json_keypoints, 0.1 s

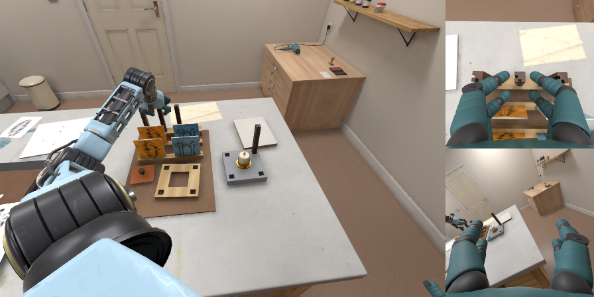R 425 -168 246, 72 68 -16, 57 -70 -43, 112, tips 19 -66 131, 19 66 131, -19 66 131, -19 -66 131. L 417 725 162, 36 46 -81, 78 -63 0, 31, tips 19 23 131, 19 -24 131, -19 -23 131, -19 24 131. Base. Head 45 45. Camera 109 59 622, 51 50 -70, 70 -71 0
{"right": {"points": [338.5, -249.3, 265.1, 387.0, -121.6, 274.2, 462.0, -214.0, 217.8], "thumb": [18.6, -65.8, 131.2], "index": [18.6, 65.7, 131.2], "middle": [-18.6, 65.7, 131.2], "ring": [-18.6, -65.7, 131.2]}, "left": {"points": [373.8, 669.9, 259.6, 437.3, 708.7, 162.2, 397.6, 740.6, 162.3], "thumb": [18.5, 23.5, 130.9], "index": [18.6, -23.7, 131.3], "middle": [-18.6, -23.2, 130.9], "ring": [-18.6, 23.9, 130.7]}, "base": [0.0, 0.0, 0.000], "head": [0.780, 0.779]}

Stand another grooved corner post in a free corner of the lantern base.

{"right": {"points": [338.5, -249.2, 264.9, 387.1, -121.5, 274.2, 462.1, -213.9, 217.7]}, "left": {"points": [373.5, 669.6, 233.6, 432.9, 711.9, 136.2, 401.6, 737.0, 136.2], "thumb": [18.5, 18.5, 130.9], "index": [18.6, -17.7, 131.3], "middle": [-18.6, -19.2, 130.9], "ring": [-18.6, 19.9, 130.7]}, "base": [0.0, 0.2, 0.000], "head": [0.779, 0.779]}
